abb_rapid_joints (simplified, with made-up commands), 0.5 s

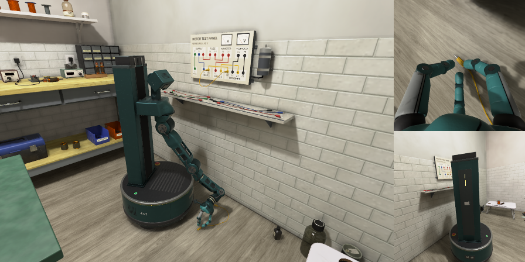R joints 2 28 24 -55 -103 -43, 354 -160 42, -30 -44 -85, 48 70 -53, 22, tips 0 -20 152, 16 10 152, -17 10 153. Torso joints 38. Base. Camera 517 -1186 1133, -17 91 -37, 98 19 1
MoveAbsJ [1.6,28.2,24.3,-54.8,-103.0,-43.0], v10, fine, tool0;
g_MoveTo 22.0;
Set_thumb [0.0,-19.5,152.3];
Set_index [16.5,9.5,152.4];
Set_middle [-16.8,9.7,152.7];
Set_torso [37.5];
Set_base [0.0,0.0,0.0];

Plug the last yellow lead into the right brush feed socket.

MoveAbsJ [4.2,29.7,22.7,-53.7,-104.0,-42.2], v30, fine, tool0;
g_MoveTo 24.0;
Set_thumb [0.0,-19.9,152.6];
Set_index [17.2,10.2,152.1];
Set_middle [-16.3,9.9,152.4];
